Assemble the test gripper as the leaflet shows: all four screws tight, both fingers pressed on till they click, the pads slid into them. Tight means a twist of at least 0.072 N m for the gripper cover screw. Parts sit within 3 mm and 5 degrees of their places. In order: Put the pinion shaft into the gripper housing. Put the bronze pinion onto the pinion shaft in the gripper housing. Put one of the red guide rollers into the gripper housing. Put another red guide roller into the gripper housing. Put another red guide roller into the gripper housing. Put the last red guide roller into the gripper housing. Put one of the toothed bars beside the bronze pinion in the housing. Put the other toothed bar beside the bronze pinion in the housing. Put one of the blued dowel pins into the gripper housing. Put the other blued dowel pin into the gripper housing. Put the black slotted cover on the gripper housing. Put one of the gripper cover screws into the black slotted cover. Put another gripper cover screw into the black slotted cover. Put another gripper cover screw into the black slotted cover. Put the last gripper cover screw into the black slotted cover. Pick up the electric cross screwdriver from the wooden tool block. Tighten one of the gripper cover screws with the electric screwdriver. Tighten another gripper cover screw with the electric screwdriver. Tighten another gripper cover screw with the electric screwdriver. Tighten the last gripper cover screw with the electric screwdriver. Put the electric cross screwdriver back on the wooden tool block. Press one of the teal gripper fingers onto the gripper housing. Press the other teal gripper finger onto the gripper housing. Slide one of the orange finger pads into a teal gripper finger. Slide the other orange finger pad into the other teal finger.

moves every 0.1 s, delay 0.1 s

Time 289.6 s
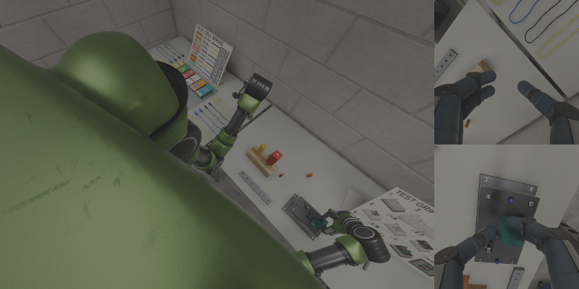C565 R626695238492600495447492416030t500476645i512516645m488530647e542655196 L539647362500600500515500599029t500524645i512478646m488477647e492651300

Rm500495500
hold
hold
Ri500501500
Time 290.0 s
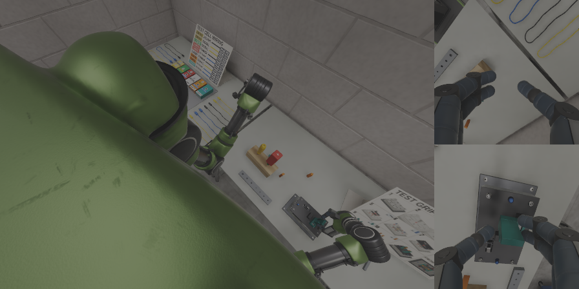C565 R626695238492600495447492416033t500474646i512523646m488525647e542655196 L539647362500600500515500599029t500524645i512478646m488477647e492651300

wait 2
R500491500
R500483500
R500477500
R499475500500499500500t500498500i500502500m500501500
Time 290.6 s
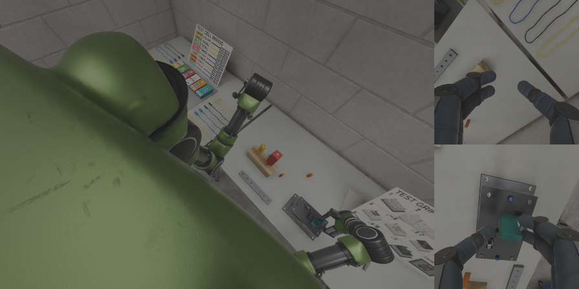C565 R626690238492600495447492416033t500474646i512524646m488525647e543655196 L539647362500600500515500599029t500524645i512478646m488477647e492651300

R499475504500495500500
R499476511500490500500
R498480520500485500500
R497484529500481500500
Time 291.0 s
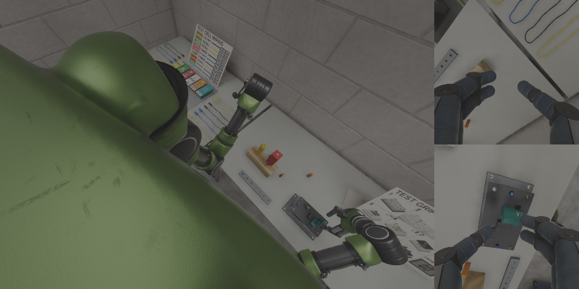C565 R626683240493600495453492412036t500473646i512526647m488526647e545655197 L539647362501600500515500599029t500524645i512478646m488477647e492651300

R496490534500478500500
R495494536501477500500
R495497536501477500500
R493499535501477500500
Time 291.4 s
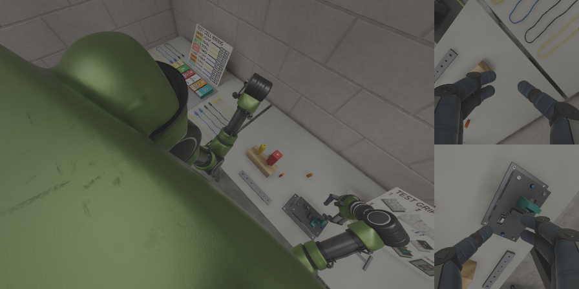C565 R625679254495600493481492402036t500473646i512526647m488526647e554654202 L539647362500600500515500599029t500524645i512478646m488477647e492651300

R493499535501477500500
R492500535501477500500
R492501534501478500500
R491502534501478500500
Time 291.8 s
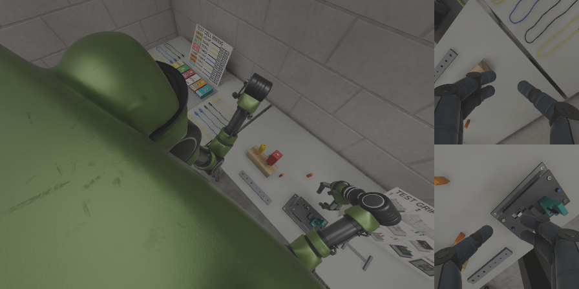C565 R622680266497600492510492401036t500473646i512526647m488526647e559653207 L539647362500600500515500599029t500524645i512478646m488477647e492651300

R490503534501477500500
R489503534502477500500
R489503534502477500500
R488504533501477500500
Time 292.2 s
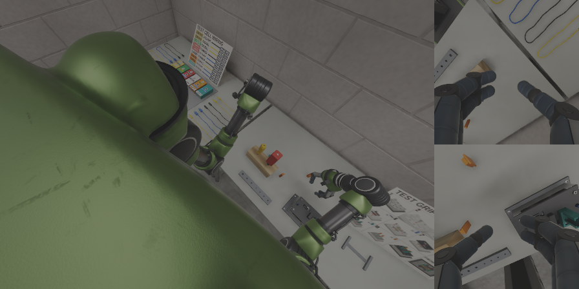C565 R619681279500600493537493407036t500473646i512526647m488526647e564652213 L539647362500600500515500599029t500524645i512478646m488477647e492651300

R488504533501477500500
R487504533501478500500
R486504532501478500500
R486505532501477500500
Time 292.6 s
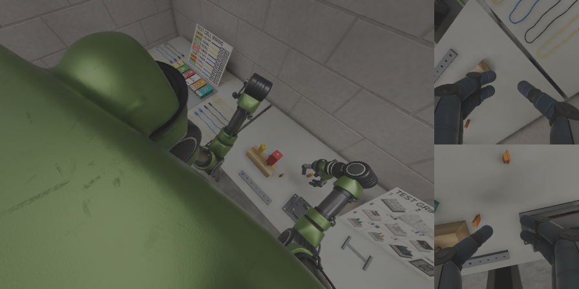C565 R615683291502600493561494421036t500473646i512526647m488526647e567649220 L539647362500600500515500599029t500524645i512478646m488477647e492651300

R485505532501477501500
R485506532501477501500
R484506531501478500500
R484506531501478500500
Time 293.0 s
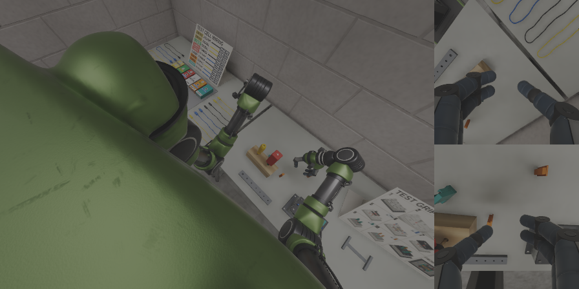C565 R610685301503600494579494439036t500473646i512526647m488526647e570647226 L539647362500600500515500599029t500524645i512478646m488477647e492651299

R483507530501477500500
R482508530501477501500
R481508529501477501500
R481509529501477501500
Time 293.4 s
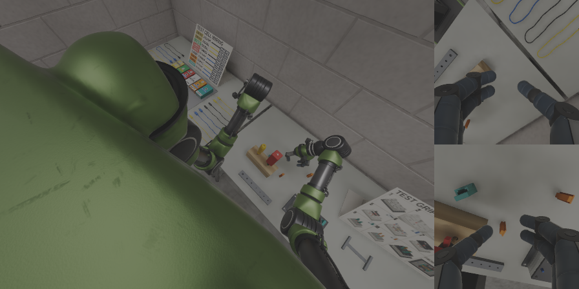C565 R604688314504600496594495467036t500473646i512526647m488526647e572642237 L539647361500600500515500599029t500524645i512478646m488477647e492651299

R481510529501477500500
R480512528501478500500
R480515527501478500500
R480518524501478501500
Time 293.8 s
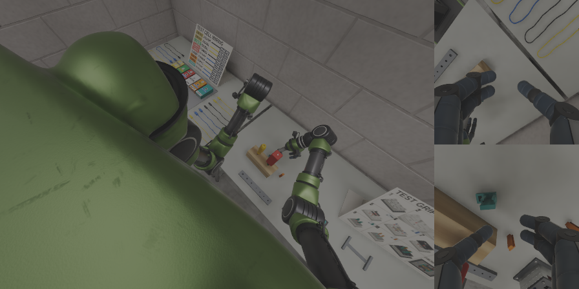C565 R597693324504600498600496494036t500473646i512526647m488526647e572636247 L539647361501600500515500599029t500524645i512478646m488477647e492651299

R484520519501481501500
R489520512501485501500
R493514506
R497507501500496500500
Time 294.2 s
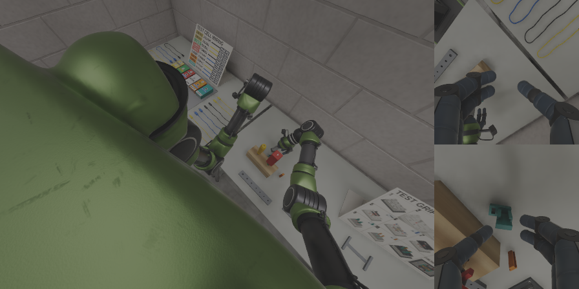C565 R592700330503600499599497514036t500473646i512526647m488526647e572630254 L539647361501600500515500599029t500524645i512478646m488477647e492651299

R499501499
hold
hold
R498504498
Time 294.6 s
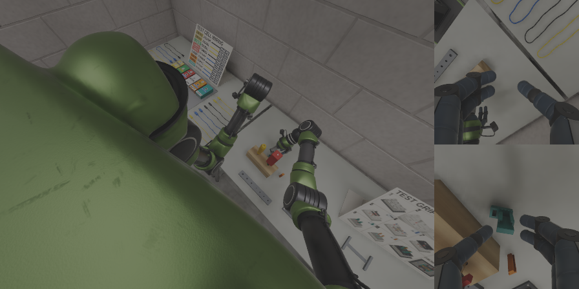C565 R592700330504600499599497515036t500473646i512526647m488526647e572630255 L539647361501600500515500599029t500524645i512478646m488477647e492651299

R497510498501500500500
R497514498
R498515498
R499515498
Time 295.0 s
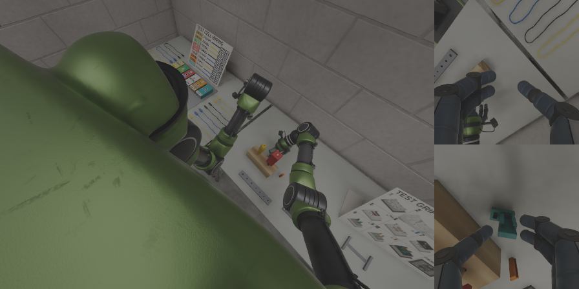C565 R591705330503600500599497515036t500473646i512526647m488526647e572629255 L539647361501600500515500599029t500524645i512478646m488477647e492651299

R499514499
R500510499
hold
hold
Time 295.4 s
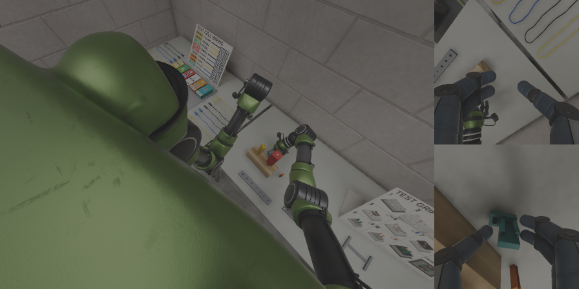C565 R591709330503600500599497515036t500473646i512526647m488526647e573628257 L539647361501600500515500599029t500524645i512478646m488477647e492651299

hold
Rt500505500i500496500m500495500
Rt500506500i500495500
Rt500506500m500495500
Rt500506500i500495500m500494500
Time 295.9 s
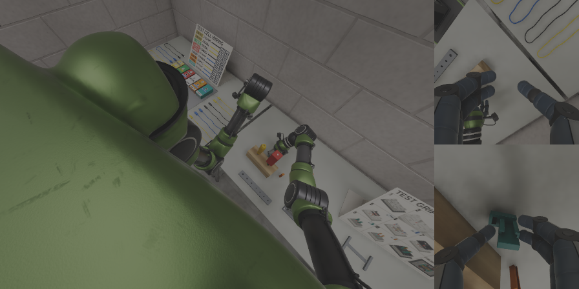C565 R591709330504600500599497515027t500478646i512522647m488522647e573628257 L539647361501600500515500599029t500524645i512478646m488477647e492651299

R499499498t500506500i500495500m500494500
Rt500506500i500495500m500498500
Rt500500499i500495500m500500499
Ri500495500
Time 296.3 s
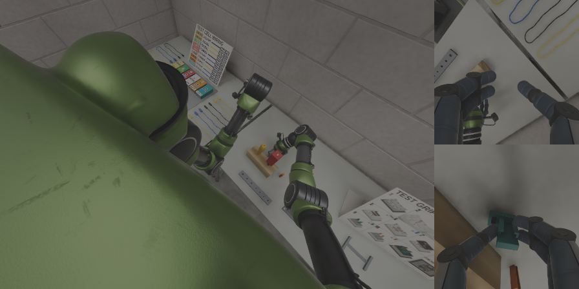C565 R591709330504600500599496515021t500481646i512517647m488521648e573628257 L539647361501600500515500599029t500524645i512478646m488477647e492651299

Ri500495500
Ri500495500
Ri500495500
Ri500495500
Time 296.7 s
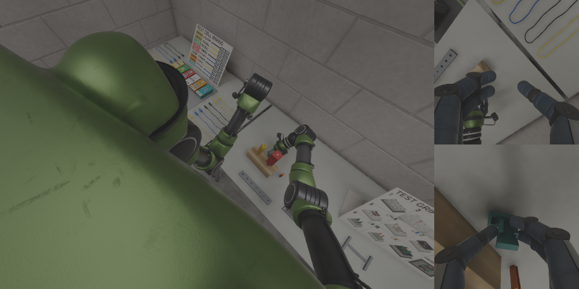C565 R591709330504600500599497515019t500479645i512511647m488521647e572628257 L539647361501600500515500599029t500524645i512478646m488477647e492651299

Ri500495500
Ri500495500
Rt500502499i500499499m500498499
Rt500507497i500496497m500494498
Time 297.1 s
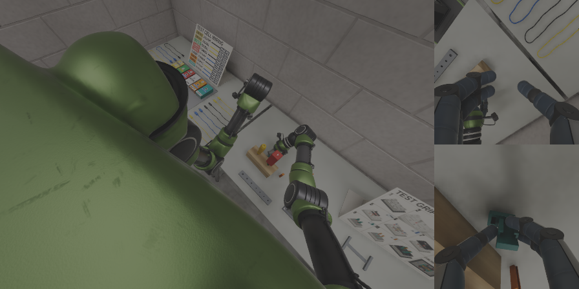C565 R591709330504600500599497515017t500480645i512506647m488521647e573628257 L539647361501600500515500599029t500524645i512478646m488477647e492651299

Rt500512496i500493496m500490497
Rt500513496i500492497m500489497
hold
Rt500509497i500497499m500486496
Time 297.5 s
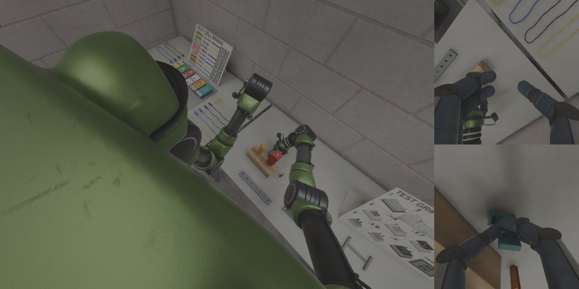C565 R591709330504600500599497515009t500484644i512499643m488522647e573628257 L539647361501600500515500599029t500524645i512478646m488477647e492651299

Rt500509497i500497499m500484495
hold
Ri500498499m500483494
hold
R500498499
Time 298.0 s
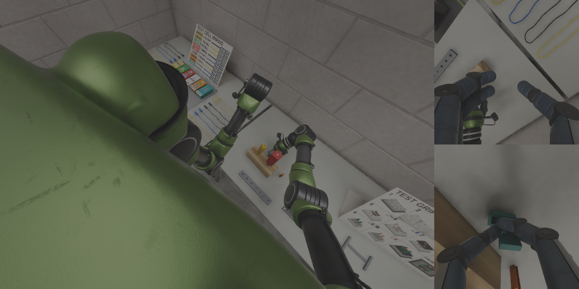C565 R591709330504600500599497515008t500484644i512498643m488521647e573628257 L539647361501600500515500599029t500524645i512478646m488477647e492651299

R501491498500502500500
R502484496500505500500
R506478489500511500500
R510475482500516500500
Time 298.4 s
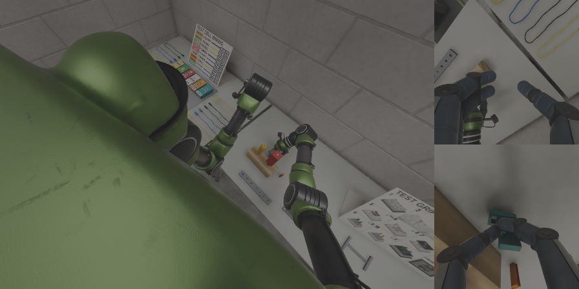C565 R592707330504600500599496513008t500484644i512498643m488521647e572629255 L539647361501600500515500599029t500524645i512478646m488477647e492651299

R514476476500521500500
R515480473500523500500
R516484472500523500500
R515486471500523500500
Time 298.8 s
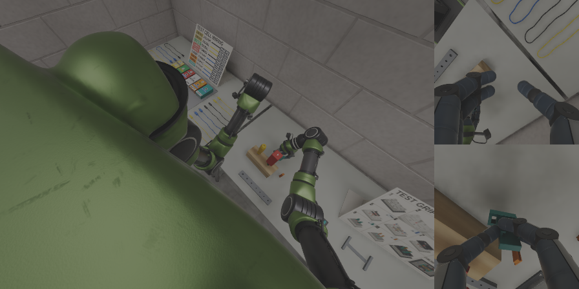C565 R597698322503600499599496486008t500484644i512498643m488521647e571639242 L539647361501600500515500599029t500524645i512478646m488477647e492651299

R515487471500523500500
R514488470500524500500
R513488470500524500500
R512489469500524500500
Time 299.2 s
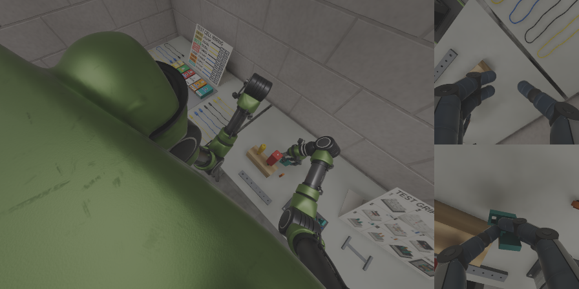C565 R602693311503600498591497458008t500484644i512498643m488521647e569645232 L539647361501600500515500599029t500524645i512478646m488477647e492651299

R512490469499523500500
R511491469499523500500
R511492469500523500500
R510492469500523500500
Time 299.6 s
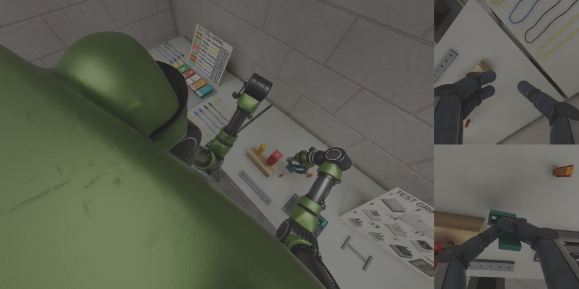C565 R606690301502600497575497434008t500484644i512498643m488521647e566649222 L539647362501600500515500599029t500524645i512478646m488477647e492651300

R509492468500524499500
R508492468500524499500
R507493468500523500500
R507493468500523500500
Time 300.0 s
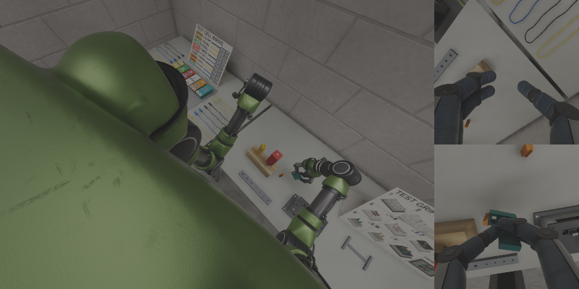C565 R609688291501600497556497417008t500484644i512498643m488521647e562651215 L539647362501600500515500599029t500524645i512478646m488477647e492651300

R507493467499523500500
R506494467499524500500
R505494467500523500500
R504495467500523499500
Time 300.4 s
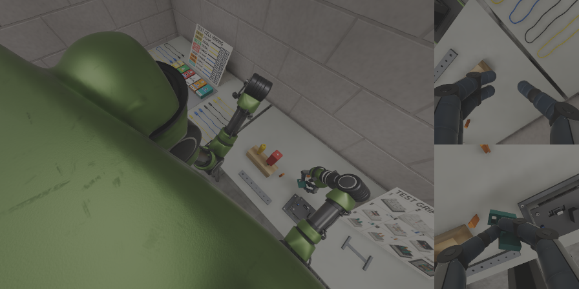C565 R612685278500600496526496403008t500484644i512498643m488521647e555654206 L539647362501600500515500599029t500524645i512478646m488477647e492651300

R503495467500523499500
R502496467499524500500
R501496467500524500500
R501498466499523500500
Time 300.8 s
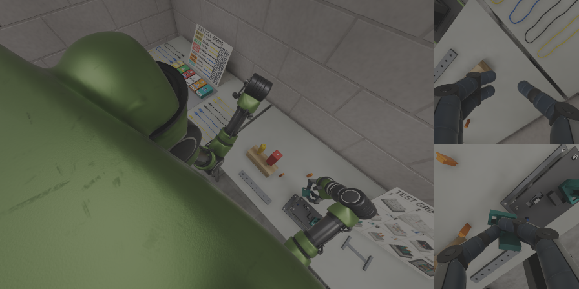C565 R614684267499600496497496400008t500484644i512498643m488521647e548655199 L539647362501600500515500599029t500524645i512478646m488477647e492651300

R500499466499523499500
R499501466499523499500
R498504467500523500500m500482494
R498508468500523500500
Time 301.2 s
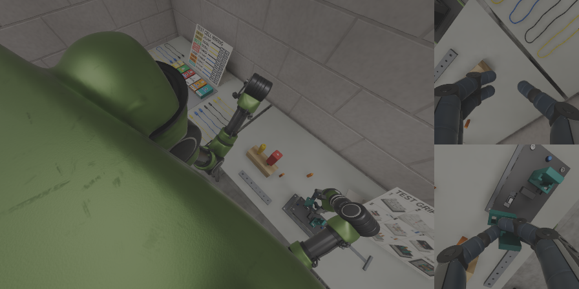C565 R614684257498600496472496404008t500484644i512498643m488521647e542655195 L539647362501600500515500599029t500524645i512478646m488477647e492651300

R498513475500520500500
R498516482499515499500
R498512490499509499500
hold
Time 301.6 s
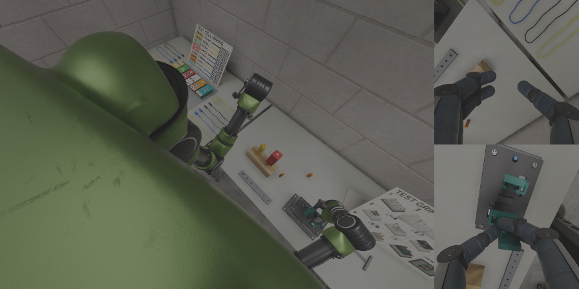C565 R613688247497600497448496415008t500484644i512498642m488521647e534654190 L539647362501600500515500599029t500524645i512478646m488477647e492651300

hold
hold
hold
R501500502500498501500
R503501504500497503500t500509497m500482493
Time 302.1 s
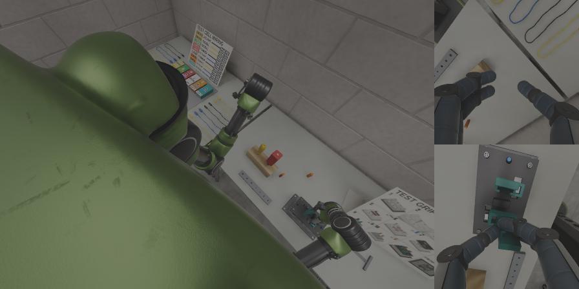C565 R613689246498600497446496416008t500484644i512498642m488521647e533654190 L539647362501600500515500599029t500524645i512478646m488477647e492651300

R505502506501497504500
R505502507501497505500
R505502507500497505500
R504502506500496504500
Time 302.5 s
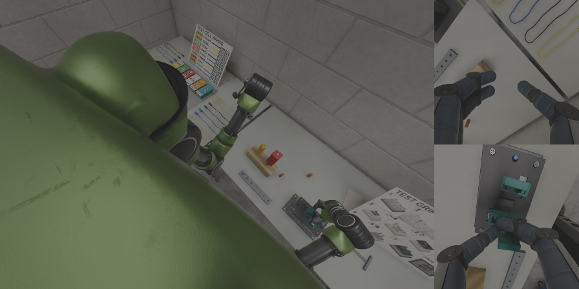C565 R615690249493600497450494414009t500483644i512498642m488521647e538654193 L539647362500600500515500599029t500524645i512478646m488477647e492651300

hold
hold
R499501500
R499504500
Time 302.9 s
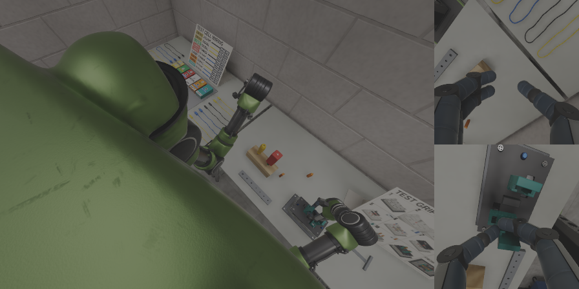C565 R616691250490599497453492412009t500483644i512498642m488520647e540654194 L539647362500600500515500599029t500524645i512478646m488477647e492651300

R499506500
R500507499
R500507499
R500508499
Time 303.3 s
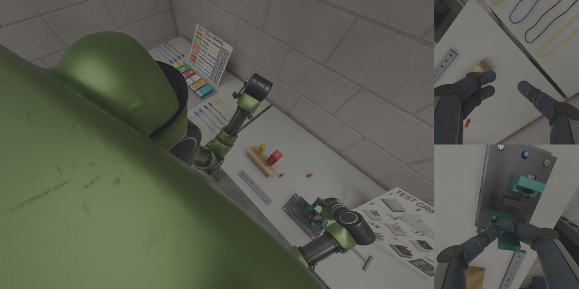C565 R616693250490599497452492412009t500483644i512498642m488520647e540654194 L539647362500600500515500599029t500524645i512478646m488477647e492651300

R499507499
R499506499
hold
R499504499
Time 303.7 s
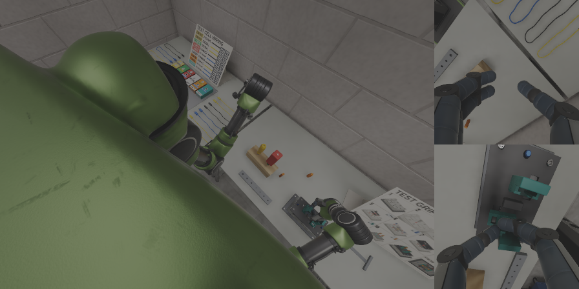C565 R616695250490599497452493412008t500484644i512498642m488521646e540654194 L539647362501600500515500599029t500524645i512478646m488477647e492651300

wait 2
R499502499
R499500499t500508498i500500501m500483494
R500499499
R500498499m500482493
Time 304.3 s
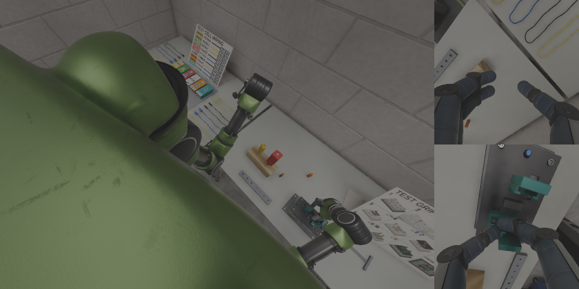C565 R616695250490599497452493412008t500484644i512498643m488521646e540654194 L539647362501600500515500599029t500524645i512478646m488477647e492651300

R499497499
R499497499
R499497499
hold
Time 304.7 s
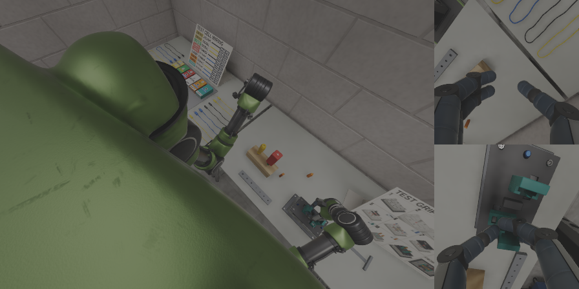C565 R616694250490599497452493412009t500483645i512498643m488520646e539654194 L539647362500600500515500599029t500524645i512478646m488477647e492651300

hold
Ri500499499m500484494
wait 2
R499499500
R499500500
R499501499
R499502499t500508498m500488496
Rt500503499m500496499
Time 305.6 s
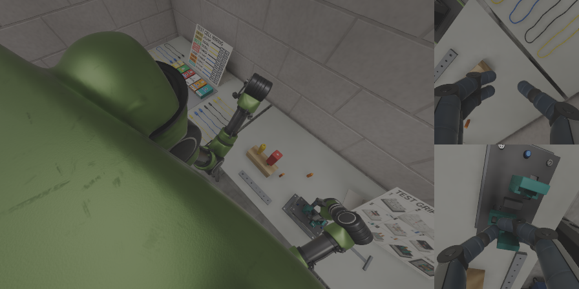C565 R616694250490599497452493412009t500483645i512497643m488520646e539654194 L539647362501600500515500599029t500524645i512478646m488477647e492651300

Rt500499500i500501500m500501500
Rt500497500i500503500m500502500
Rt500496500i500504500m500502499
Rt500495500i500505501m500503500
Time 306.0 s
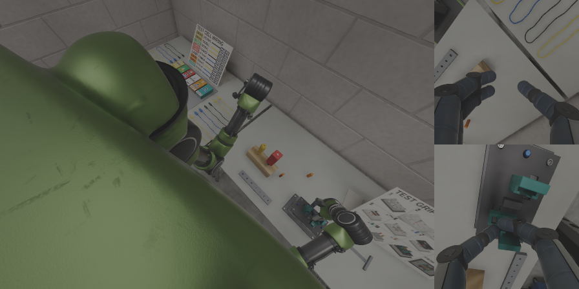C565 R616695250490599497452493412012t500481645i512498642m488523647e540654194 L539647362501600500515500599029t500524645i512478646m488477647e492651300

Rt500493500i500519503m500508500
Rt500496500i500522503
Ri500519503m500504500
Ri500511501m500499500
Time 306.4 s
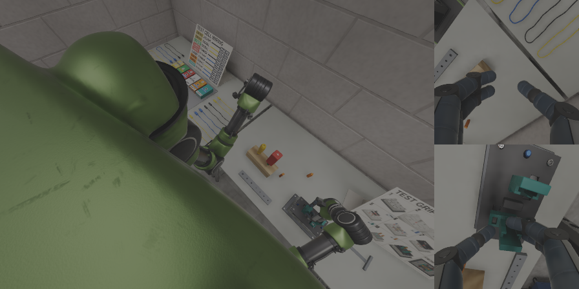C565 R616695250490599497452493412031t500475645i512516645m488529646e539654194 L539647362501600500515500599029t500524645i512478646m488477647e492651300

Ri500506501m500496500
Rm500495500
hold
hold
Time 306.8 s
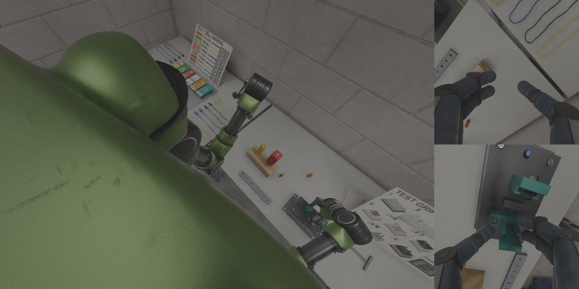C565 R616695250490599497452493412033t500475645i512524646m488527646e539654194 L539647362501600500515500599029t500524645i512478646m488477647e492651300

Rt500504500i500496500m500497500
Rm500496500
Rt500504500i500495500m500496500
Rt500504500i500495500m500495500
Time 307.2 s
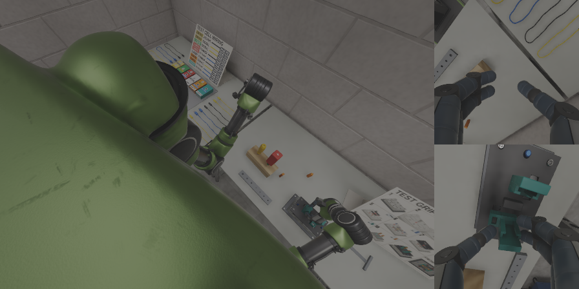C565 R616695250490599497452493412026t500478645i512521646m488523646e539654194 L539647362501600500515500599029t500524645i512478646m488477647e492651300

Rt500504500i500495500m500501500
Rt500504500i500495500
Rt500499500i500495500
Ri500495500
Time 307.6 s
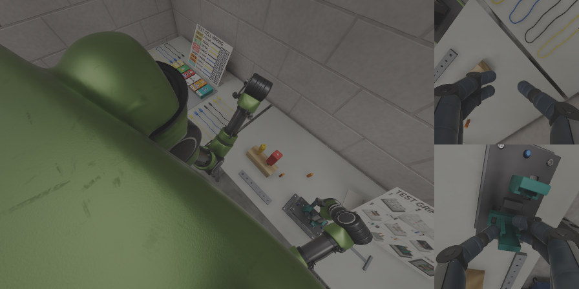C565 R616695250490599497452493412021t500482645i512515646m488524647e539654194 L539647362500600500515500599029t500524645i512478646m488477647e492651300

Rt500498500i500495500
Ri500495500
Ri500495500
Ri500495500
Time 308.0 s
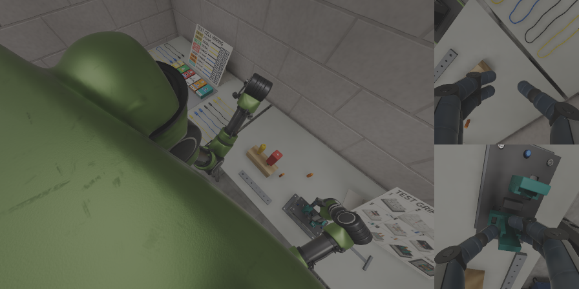C565 R616695250490599497452493412020t500480645i512510647m488524647e539654194 L539647362501600500515500599029t500524645i512478646m488477647e492651300

Ri500495500
Rt500503499i500499499m500498499
Rt500508497i500496497m500493498
Rt500513495i500492496m500489497
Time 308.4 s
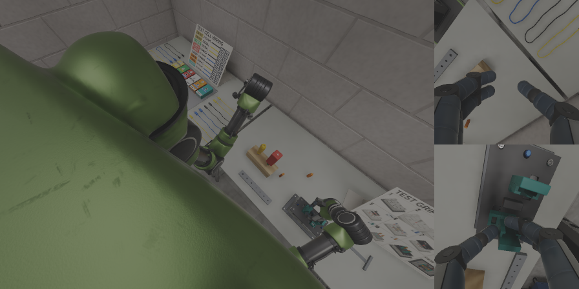C565 R616695250490599497452493412015t500482645i512505646m488523646e539654194 L539647362501600500515500599029t500524645i512478646m488477647e492651300

Rt500513495i500492496m500489497
Rt500510496
Rt500509497i500497499m500488497
R499498499m500487496
R499496499i500499500m500486496
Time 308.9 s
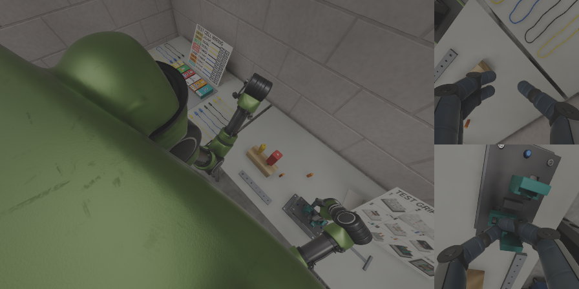C565 R616695250490599497452492412008t500485644i512499643m488523646e539654194 L539647362500600500515500599029t500524645i512478646m488477647e492651300

hold
hold
hold
R499499500
R499500500t500508497m500490497
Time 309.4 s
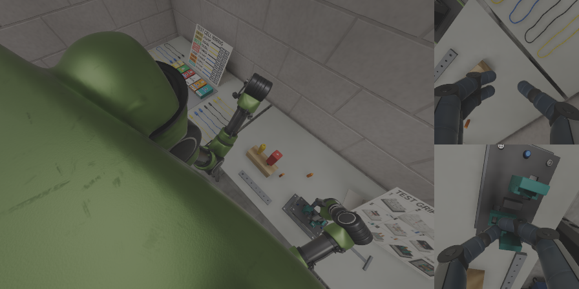C565 R616695250490599497452492412008t500485644i512498643m488522646e539654194 L539647362500600500515500599029t500524645i512478646m488477647e492651300

Rt500503499m500497499
R499500499t500499500i500501500m500501500
Rt500498500i500503500m500502500
Rt500496500i500504500m500503500
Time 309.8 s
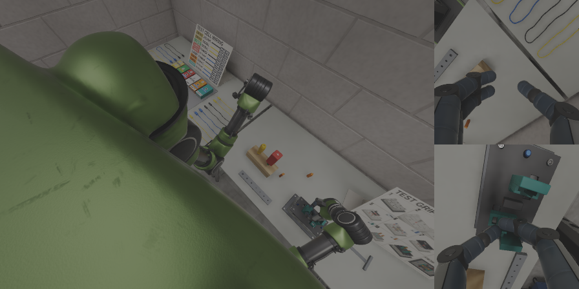C565 R616695250490599497452493412011t500483644i512499642m488524647e539654194 L539647362501600500515500599029t500524645i512478646m488477647e492651300

Rt500496500i500505501m500504500
Rt500492501i500518503m500506500
Rt500494501i500520503m500503500
Ri500518503m500499500
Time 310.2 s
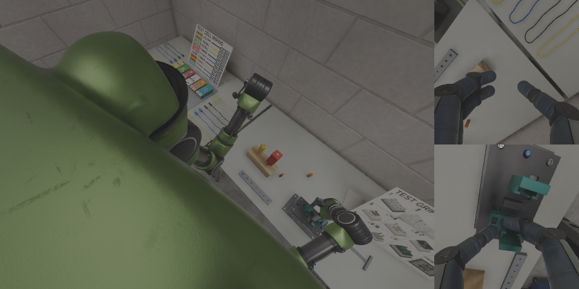C565 R616695250490599497452493412028t500476645i512513645m488529647e539654194 L539647362500600500515500599029t500524645i512478646m488477647e492651300

Ri500511502m500496500
Rm500496500
Rm500497500
Rt500499500i500502500
